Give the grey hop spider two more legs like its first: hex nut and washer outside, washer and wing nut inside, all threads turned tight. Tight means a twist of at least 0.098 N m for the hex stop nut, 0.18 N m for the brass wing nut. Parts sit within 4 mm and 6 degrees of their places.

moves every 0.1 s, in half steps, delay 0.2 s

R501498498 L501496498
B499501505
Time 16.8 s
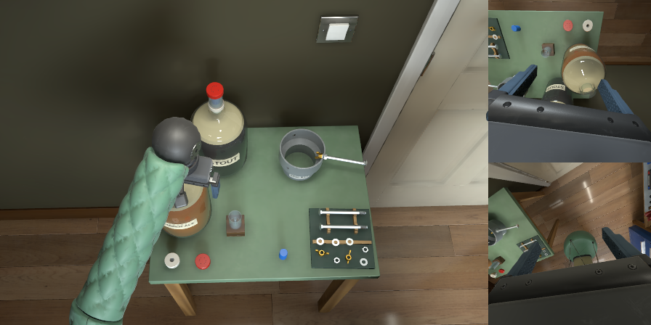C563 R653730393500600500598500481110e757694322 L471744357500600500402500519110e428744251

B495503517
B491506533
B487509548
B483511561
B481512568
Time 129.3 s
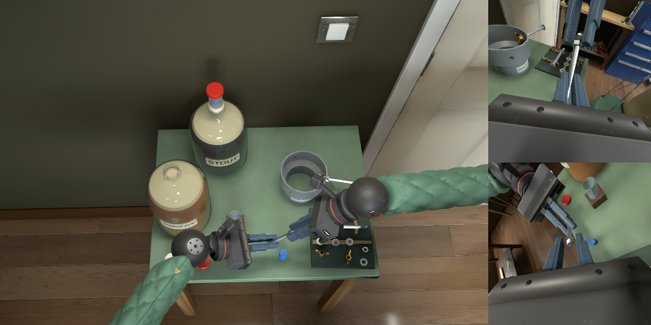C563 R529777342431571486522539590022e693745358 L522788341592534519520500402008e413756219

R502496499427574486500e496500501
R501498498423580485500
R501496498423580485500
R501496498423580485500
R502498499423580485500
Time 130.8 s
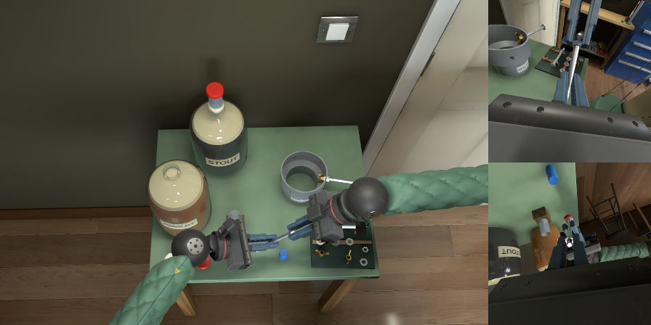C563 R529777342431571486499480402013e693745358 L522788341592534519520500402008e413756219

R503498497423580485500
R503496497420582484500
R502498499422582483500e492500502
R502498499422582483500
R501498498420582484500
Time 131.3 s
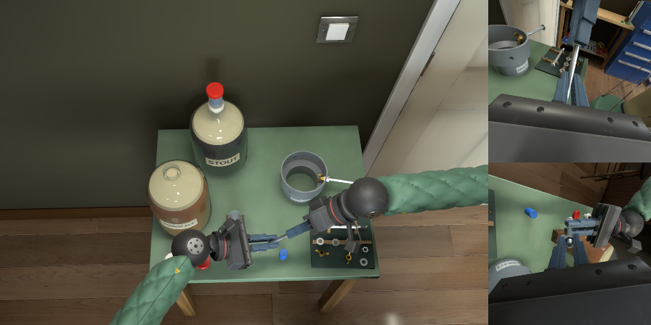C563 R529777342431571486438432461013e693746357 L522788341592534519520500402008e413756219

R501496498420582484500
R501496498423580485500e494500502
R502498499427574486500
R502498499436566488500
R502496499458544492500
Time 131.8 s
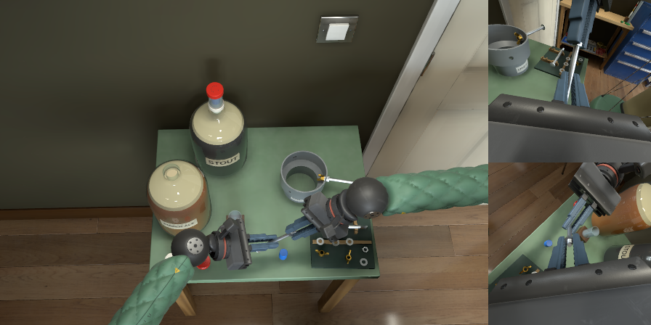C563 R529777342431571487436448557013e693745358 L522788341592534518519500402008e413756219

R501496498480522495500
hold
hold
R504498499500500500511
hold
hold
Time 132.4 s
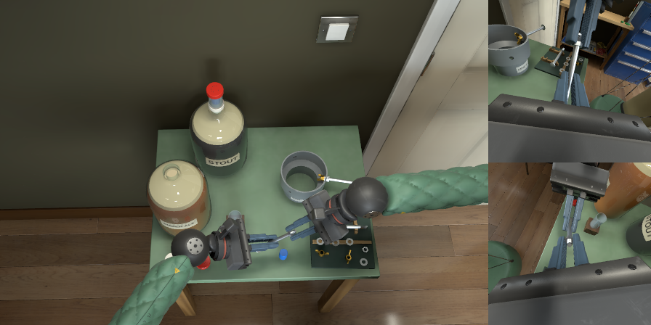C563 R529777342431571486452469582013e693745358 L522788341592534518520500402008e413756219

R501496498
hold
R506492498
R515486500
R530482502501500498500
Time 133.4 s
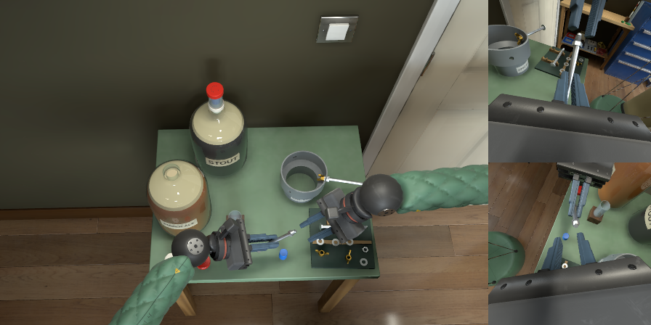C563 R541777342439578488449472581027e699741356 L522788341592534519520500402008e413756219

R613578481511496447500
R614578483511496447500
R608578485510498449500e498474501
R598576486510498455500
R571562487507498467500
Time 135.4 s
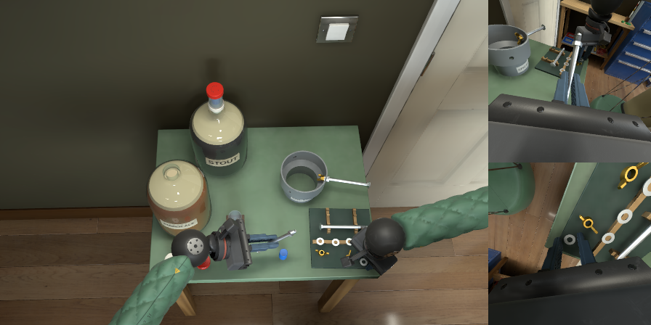C563 R582820336500600500436500577027e703735355 L522788341592534519520500402008e413755219

hold
R502498501500500500472
hold
hold
hold
hold
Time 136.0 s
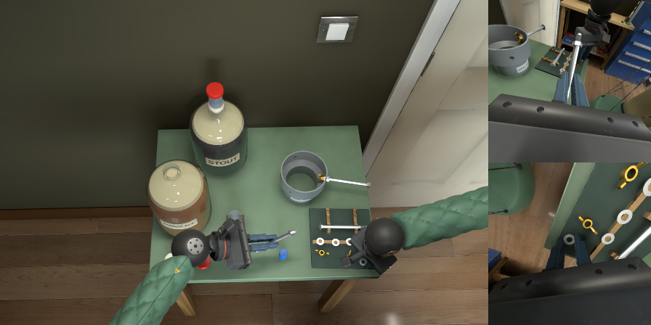C563 R582820337500600500436500577018e703735355 L522788341592534519520500402008e413755219

hold
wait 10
R502490499
R502476499
R494450500499500504500
R481426499499498511500
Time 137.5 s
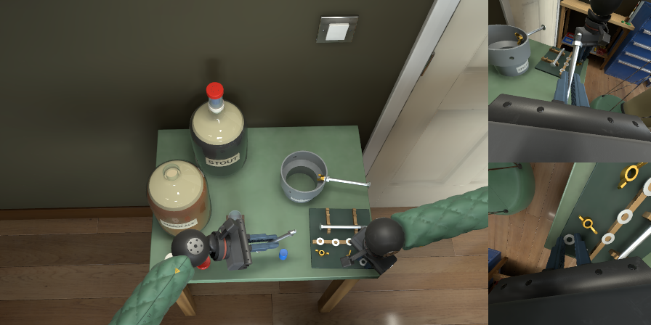C563 R582820337500600500436500577018e703735355 L522788341592534519520500402008e413755219

R459400504496496522500e505474496
R442386507494494531500e505478496
R426376509493494540500e505486496
R419382509492494544500
R415390510493494546500
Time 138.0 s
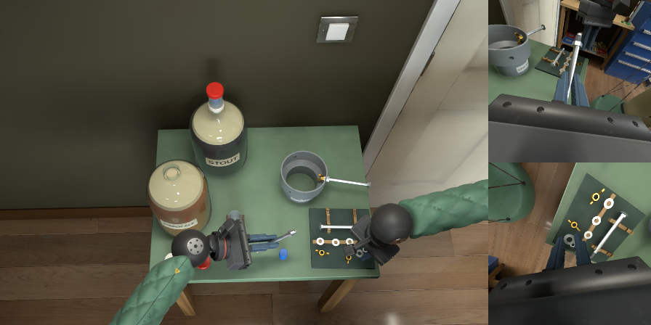C563 R574799338486599498435493575018e706728354 L522788341592534519520500402008e413755219

R414402511493494548500
R415422510495494545500
R417436510495494545500
R423456508497494540500e473548508
R432476503497496532500
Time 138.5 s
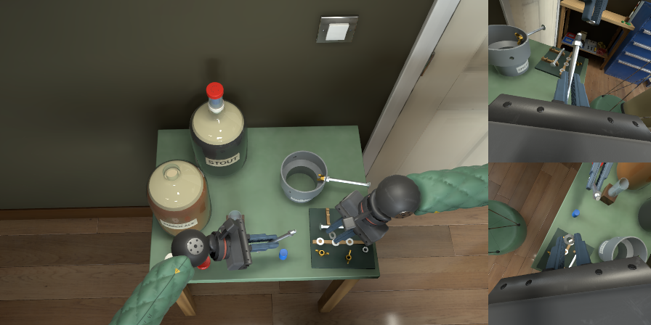C563 R552773341450586490438472573018e705731355 L522788341592534519520500402008e413756219

R446496499498498521500
R462512497500500513500
R477512494
R491506496
hold
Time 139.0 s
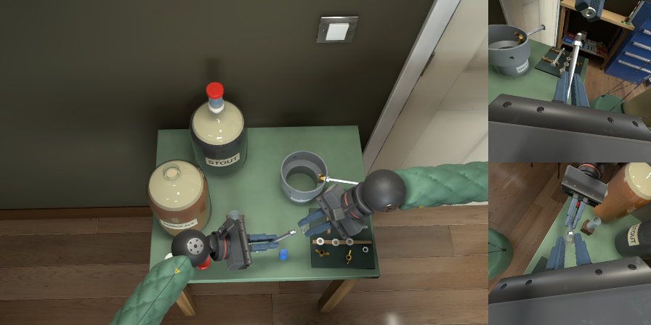C563 R535768342431571486444459572018e699740356 L522788341592534519520500402008e413756219

R501500498
hold
hold
R502502501
R503508503499498498500
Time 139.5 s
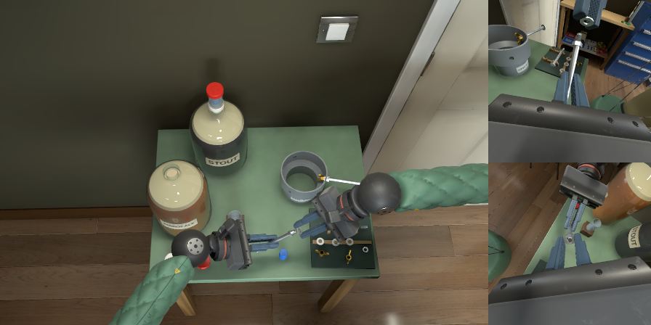C563 R534770342431571487444459572018e697741357 L522788341592534519520500402008e413756219

R501514504
R497514505498498499500
R496512501
R495506497
R494504495
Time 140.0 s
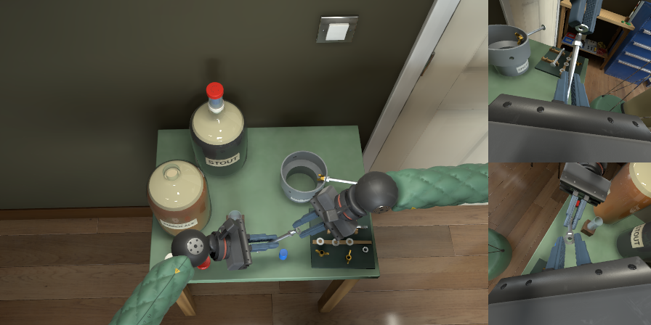C563 R533773343432572485443460572018e697743357 L522788341592534519520500402008e413756219

R495504497
R495506497
R495506497
R495504497
hold
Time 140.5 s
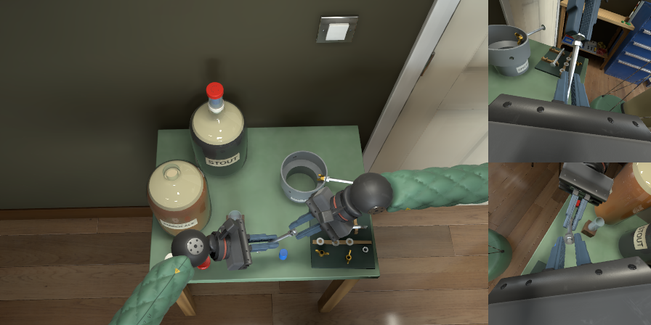C563 R531775343432572485442460572018e695745357 L522788341592534519520500402008e413756219

R499498498
R501498498
hold
hold
R504496499500500500510
R502496499500500500508
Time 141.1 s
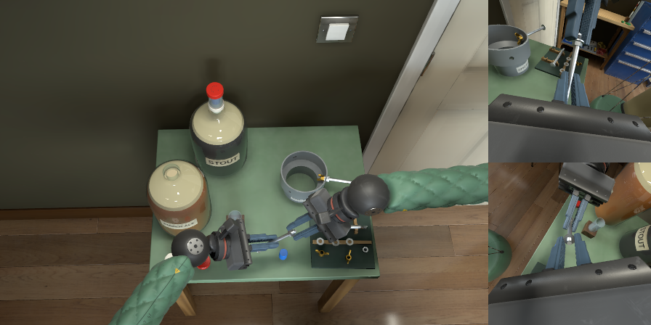C563 R530776343432572485443460572018e694745357 L522788341592534519520500402008e413756219

hold
R501498498
R503496497
R510490499
R517482501502500501500
R528474504507494502500
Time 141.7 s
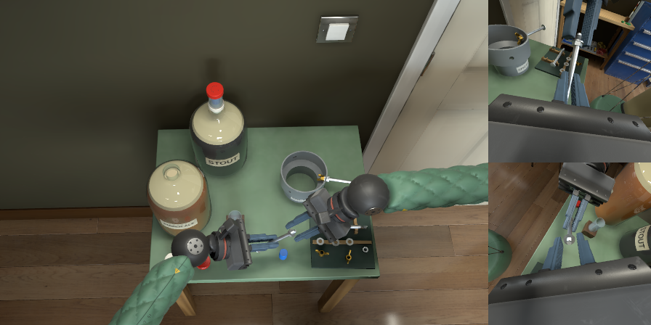C563 R530776343432572485442461572026e694745357 L522788341592534519520500402008e413756219

R539470505514486504503
R543474506530470510500e535500490 L501500504495496506500
R543486506548452515500e540512488 L499506511489490514500
R542500507564440521500e542524486 L496514522481480527500
R542514507573432522500 L495524533474472539500
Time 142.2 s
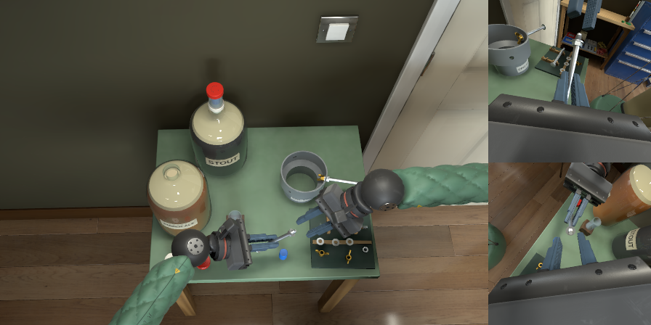C563 R538771344431571485437451560029e701743356 L522788341591536519521499402008e413755219

R540520507575432522500 L493524540472466546500
R540528507577432521500 L492528542470460548500
R537536506575436522500 L489526541474456547500
R537544506577434521500e539550476 L487524541476454547500
R537552506579438521500e543544475 L488524539481458543500
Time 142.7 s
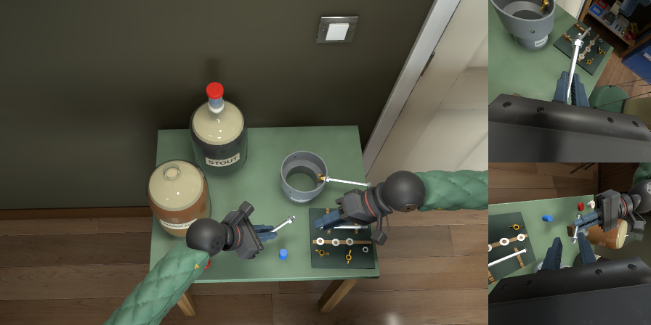C563 R548775346426566487437425480029e714751351 L520795350568567528546489412008e414748228

R537556506577440519500 L494522537485462536500
R537566504577442519500 L501518533489472526500
R535568506577444519500 L510514526494484516500
R532572503570450517500e531548470 L511510517498492509500
R526568503556460513500e522538477 L509506508
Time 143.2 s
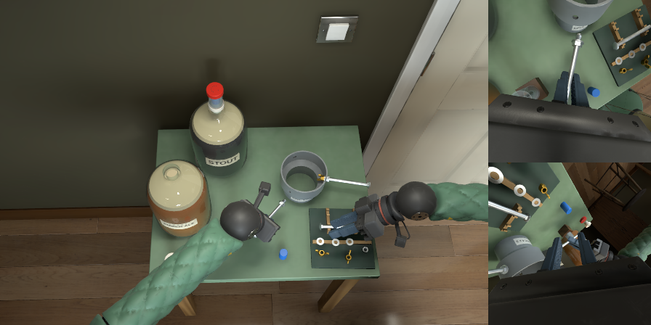C563 R557789348421561489481458411029e726762344 L517801360530589533576498435008e418743247

R517556501538474508500 L505500503
R510542499520488505500
R504520499507496502500 L502496499
R501508498
hold
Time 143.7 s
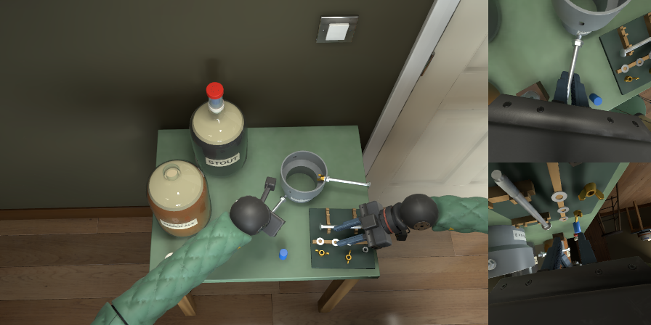C563 R562806349419557490512500401029e732771338 L519803363526591533578500438008e420744251

hold
R502496499
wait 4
L504496499
hold
L504496499
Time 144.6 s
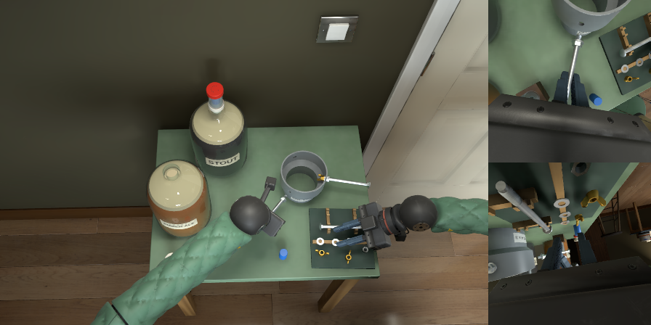C563 R562807350419557490513500401029e732772338 L519803363526591533578500438008e420744251

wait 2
R501508498 L502496501
R501520498 L506496505498500501500
R501532498 L507496508
R501536498499500498500 L507496508
R501532498 L506496507
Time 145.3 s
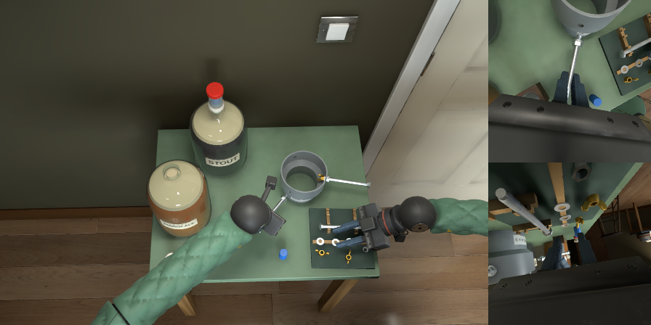C563 R562809349419557490513500401029e732773337 L519803364526591532578500438008e421744253

R501520498 L505496503
R503510497 L502496501500502500500
hold
hold
hold
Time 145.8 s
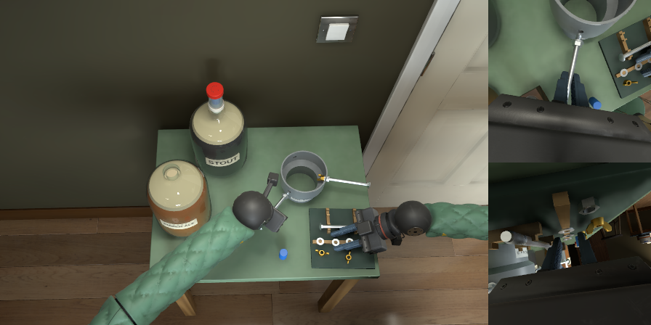C563 R562816349419558489513500401029e731776336 L520803366526591532578500437008e421744255

R501498498500500500487
hold
hold
hold
hold
hold
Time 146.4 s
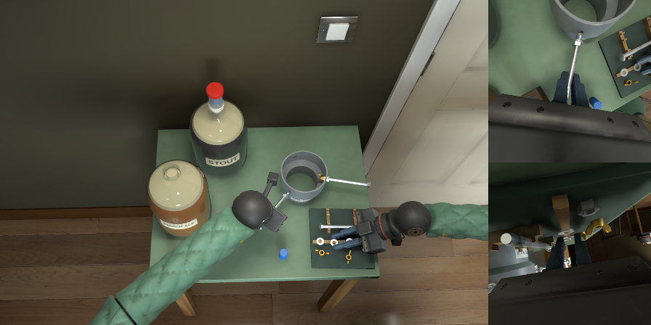C563 R562816349419558489513500401018e731776336 L520803366526591532578500437008e421744255

R502488499
R502474499
R499452504493504498500e493478512
R495432512482512495500e487466519
R489412528462526490500e479452527
R485404542443538483500
R482404551429548479500
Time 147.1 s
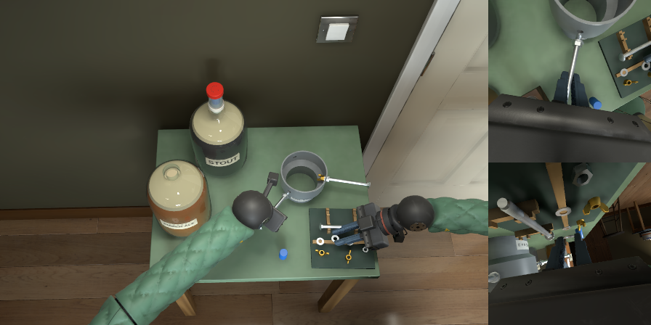C563 R562808351420559489509494401018e731772338 L520803366526591532578500437008e421744255

R479406556422556477500
R481422558424558474500
R480434558423560473500e448440534
R480454558425562472500 Le505500511
R481472558427562471500
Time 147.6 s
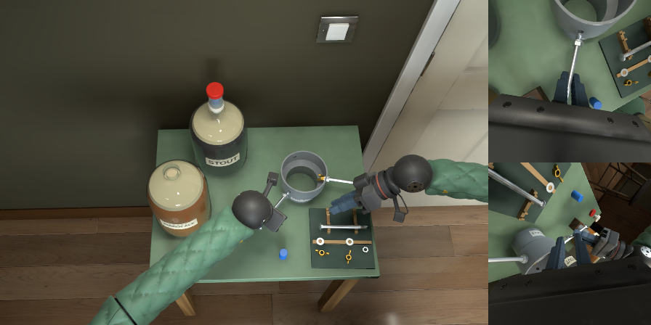C563 R557785364426565485463441428018e721756347 L520803366526591532578500437008e421744255

R480490560428564469500
R482508559430566468500
R479522556432566468500
R478532552438562468500
R475542536453550474500
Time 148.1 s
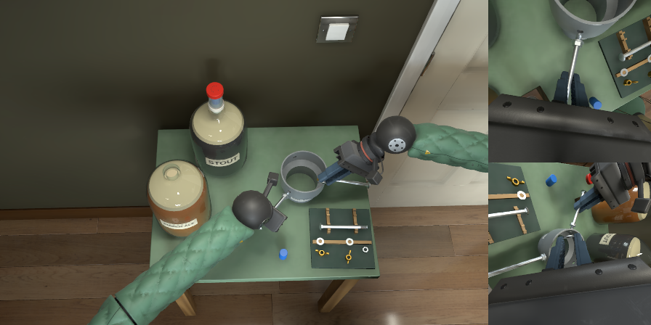C563 R551780380434572479425434507018e708743353 L520803366526591532578500437008e421743255

R472542519468536482500
R471542500483520491500 L503496497
R473536493
R481522491
R492510494
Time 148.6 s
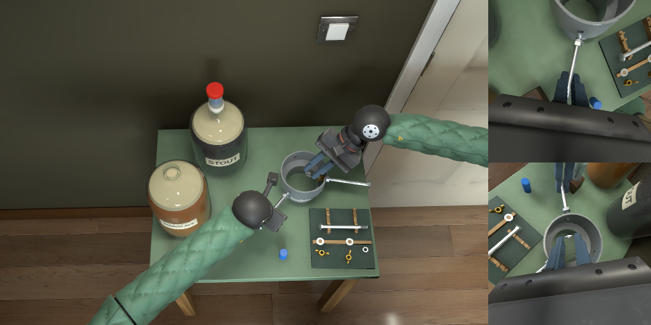C563 R544791388440576475428462558018e696742357 L520803366526591532578500437008e421743255

R499502496500500500500
hold
hold
L502496499
R501498498502500499500 L504496501
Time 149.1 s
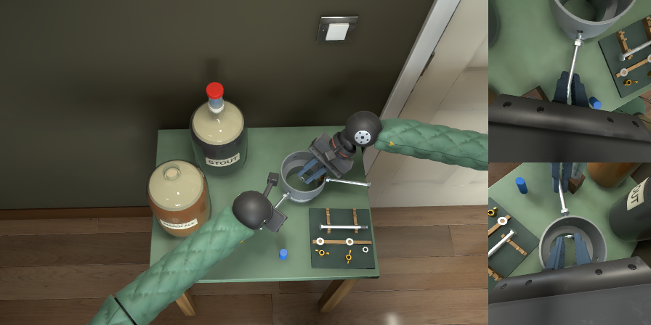C563 R541795387440576475428462558018e693743358 L520803366526591532578500437008e421743255

R499500496507504494500 L505496503
R496504493514506490500 L507496502
R491506490522510483500 L507496504
R488510487525512480500 L507496504
R486510489523512481500 L506496505
R490512493520510484500 L506496505
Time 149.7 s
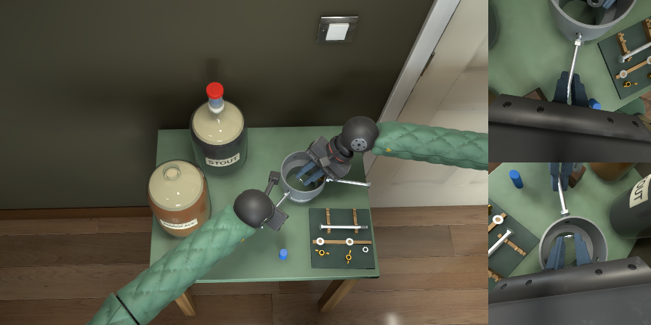C563 R539796386445582484428462558018e691737358 L521803367526591532578500437008e422743256

R492512494512506490500 L508496506
R494512495e474498503 L508496506
R494508495e476504503 L507496504
R494502493502500499500e480508504 Le506500513
R495498491
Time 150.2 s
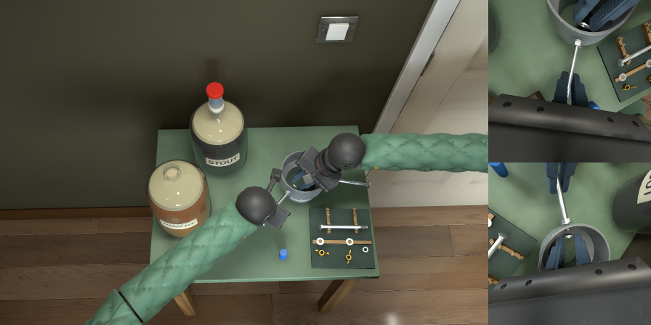C563 R536800385454589500428463558018e684726359 L522803368526591532578500437008e423744258

R498494492500500500500
R500500492
R498498494
hold
hold
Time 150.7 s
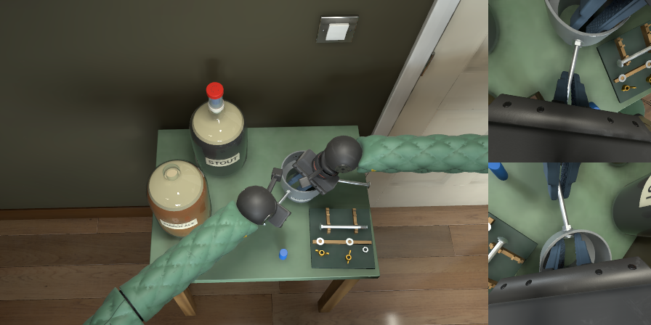C563 R535801383454589500427463558018e682725359 L523803369526591532578500437008e423743258

hold
R501496498500500500506
hold
hold
hold
R504496499
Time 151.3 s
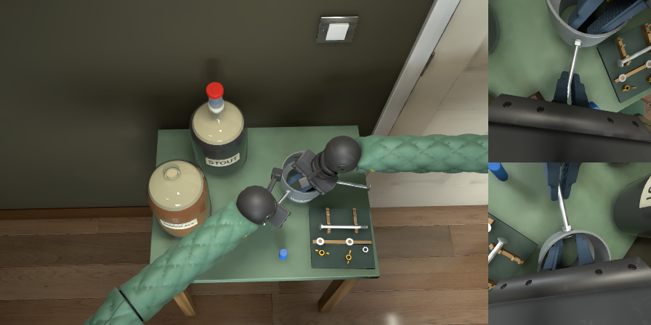C563 R534801383455589500427463558024e682725359 L523803369526591532578500437008e423743258

R507496504
R508498506
R507498504
R506492500
R508484500
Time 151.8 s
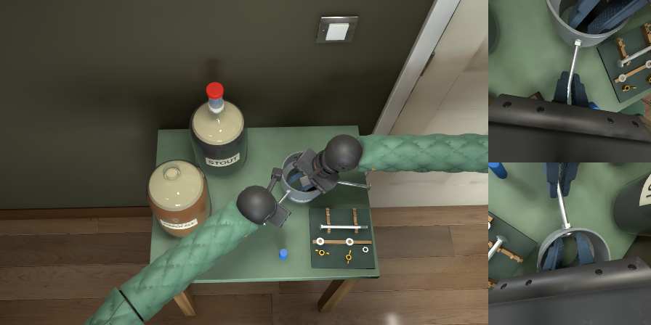C563 R535801384454589500427463558024e682726359 L523803369526591532578500437008e423743258

R516468497
R527452498
R532440497502498501500 L504496499501498502500
R535436492505492503500
R537444479514480506519 L502496499500500500500
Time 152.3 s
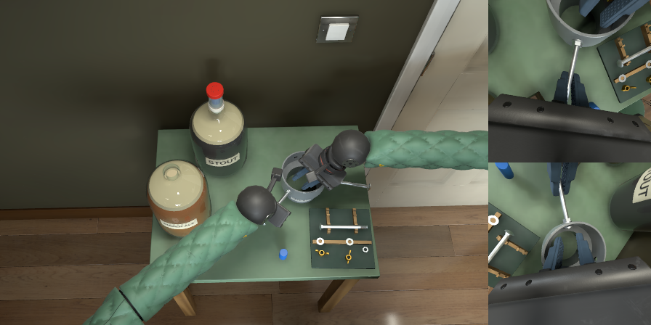C563 R539794384454589500427463558024e686723359 L523803369526591532578500437008e423743258

R543454460528462511500
R544470443543446512500e568504484 L501496498
R545484433555434515500e572510481
R544498424561428515500
R548508421567426514500
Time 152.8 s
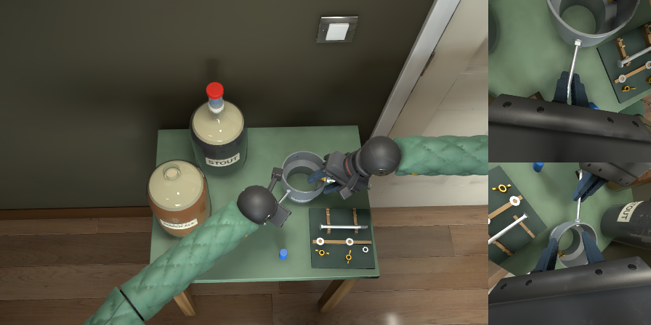C563 R549783375447584506418447522043e701719355 L523803369526591532578500437008e423743259

R546518422570430511500
R548532421574430510500e564528475
R546542422575434507500e558534477
R546552422577438507500e560550476
R543558427573446506500e550564477
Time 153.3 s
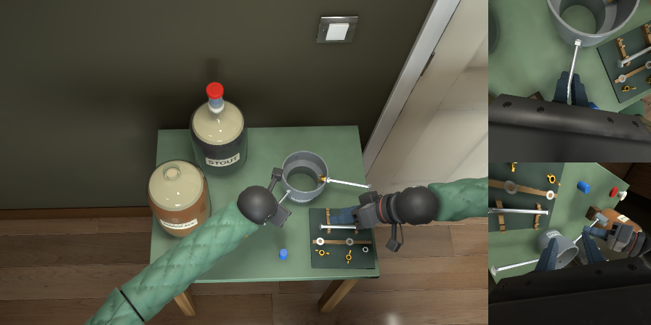C563 R561788355431571516438453437043e721724348 L523803369526591532578500437008e423743258

R540566436564454504500
R527556457544470502500
R515546473527482500500
R507528488513492500500
R503514495
